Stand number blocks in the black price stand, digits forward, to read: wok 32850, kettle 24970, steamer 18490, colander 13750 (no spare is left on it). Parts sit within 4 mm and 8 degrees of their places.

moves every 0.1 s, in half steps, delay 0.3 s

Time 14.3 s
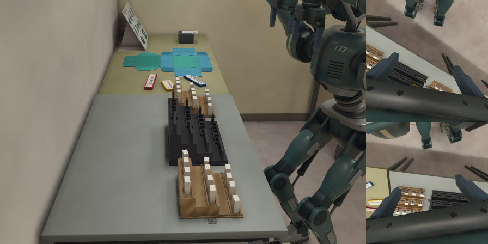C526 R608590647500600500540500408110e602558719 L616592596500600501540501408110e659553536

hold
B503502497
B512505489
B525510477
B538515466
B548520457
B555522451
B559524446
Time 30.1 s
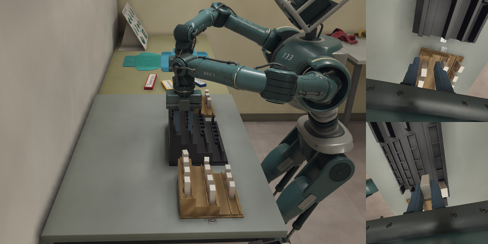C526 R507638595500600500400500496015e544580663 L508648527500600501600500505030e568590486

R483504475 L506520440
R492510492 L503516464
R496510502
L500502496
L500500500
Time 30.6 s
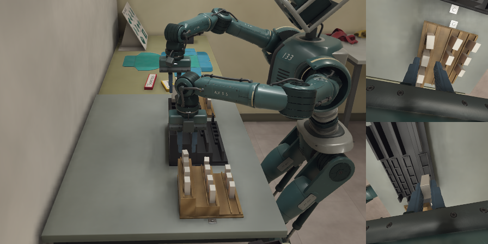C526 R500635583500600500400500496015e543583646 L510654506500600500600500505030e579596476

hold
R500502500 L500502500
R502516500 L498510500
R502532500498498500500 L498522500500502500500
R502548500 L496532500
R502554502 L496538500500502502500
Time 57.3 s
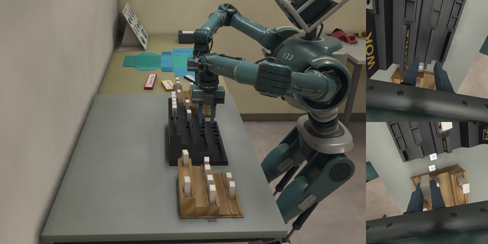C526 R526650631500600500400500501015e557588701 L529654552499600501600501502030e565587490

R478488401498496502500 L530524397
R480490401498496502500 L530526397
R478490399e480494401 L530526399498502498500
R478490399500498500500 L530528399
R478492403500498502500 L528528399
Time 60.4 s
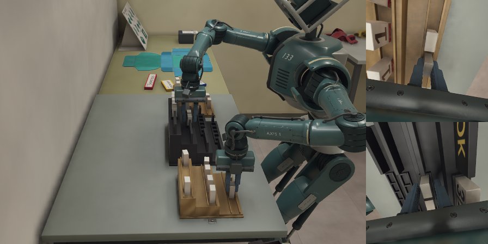C526 R515661577501600498400501495030e539595648 L546681495499600500600501497015e613611463

R500466500 L500468502
R500444500 L498442508
R502430506 L495426520
R507440532 L484424547e464470507
R516466563 L477436577e436456512
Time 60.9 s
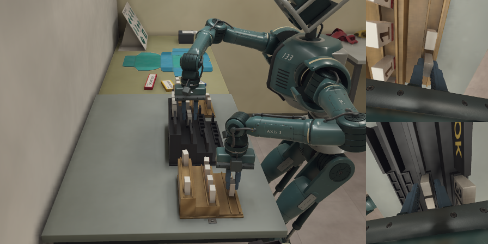C526 R515658576501600498400501495030e540593647 L546678495499600500600501497015e613611463

R521492591 L468448595e415448521
R524506605 L468460601e413450527
R526514611500498500500 L466464603500498500500e409448537
R526518611 L466468603e410448545
R526522609502496498500e532504601 L466472605502496500500
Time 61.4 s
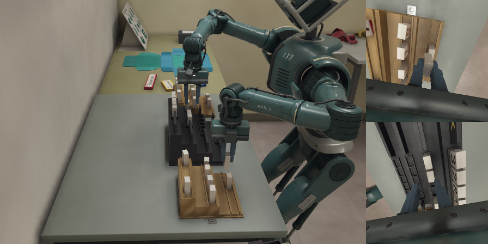C526 R517646588501600498400500495030e541586660 L541661509499600500600501497015e602603465

R526522609502496498500e538506597 L466474605
R526522607502496500500e544512596 L466478605500498500500
R526524607500496500500e551520594 L464480605500498500500
R526526607500496500500e559524592 L464480607500496500500
R524528607e565528588 L464480607502496500500
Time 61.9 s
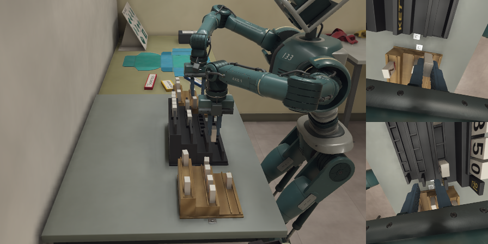C526 R524651617500600499400500492030e549587688 L532652536499600500600501500015e579590478

R524528607502498500500e569530581 L466484605
R526530605502496500500e575534575 L466486605502498502500
R526532605e581538569 L466486605
R524534605e586538561 L466488605500498500500
R523532593500498500500 L468494597
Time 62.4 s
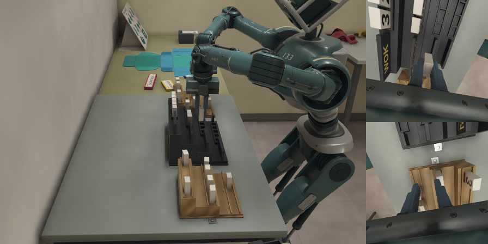C526 R530658645499600499401499490030e565593712 L522647564500600500600500502015e560583499

R519530579 L473500581
R514524555 L484508551
R507518532 L493516524
R502508512 L496512504
hold
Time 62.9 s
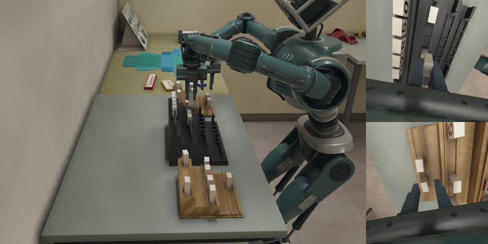C526 R536666670499600498401499487030e586603727 L514645589500600499600500504015e549582523

hold
R500500500
R500502500 L500502500
R502512500 L500516500500498500500
R502524498 L500532500
R502534498502500500500 L500546500502498500500
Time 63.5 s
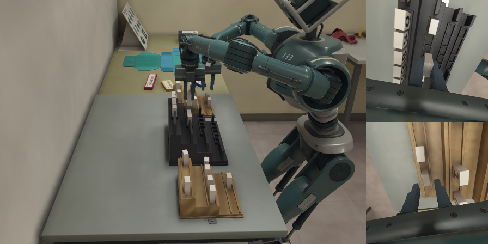C526 R537668674499600499401499487030e590605728 L513647592499600500600501504015e548583526

R502538498 L498550500
R502536500 L498546498
R502530500 L500538500
R500520500 L500526502
R500512500 L500516500
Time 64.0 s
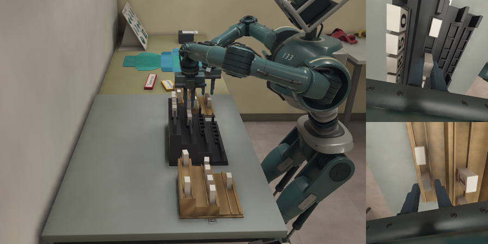C526 R537675674499600500401499487030e588606728 L513656592499600501600501505015e547588526

hold
hold
L500500500
R500500500500500500470 L500500500500500500515
hold
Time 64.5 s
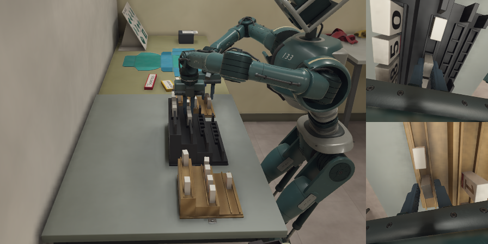C526 R537680674499600500401499487030e587607728 L513662592499600501600501505015e546591526

hold
hold
hold
hold
R500496500 L500492500
R500488500 L500478500
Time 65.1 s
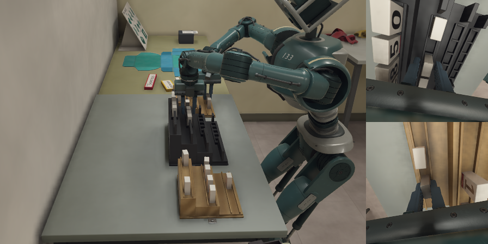C526 R537680674499600500401499487015e587607728 L513662592499600501600501505030e546591526

R498472498 L500454500
R498454498 L500432500e512464498
R495442486 L503430480e517462483
R489438468 L508450450e522472455
R482442449 L511474418e527488427
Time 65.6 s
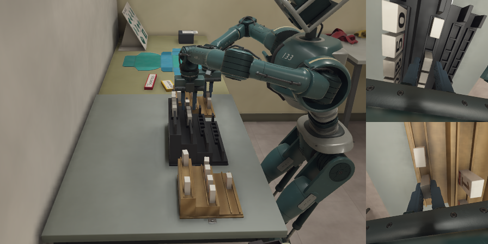C526 R537676674499600500401499487015e588607728 L513655592499600501600501505030e546589526

R478450437500502498500 L514492398e535496411
R477458431e437460462 L516502389500502500500e542504405
R477464429500502500500e438460456 L516506387e545510408
R475466427500502500500e440464452 L516508387498502500500e549514412
R475470425498504500500e440470448 L516512387e555516418
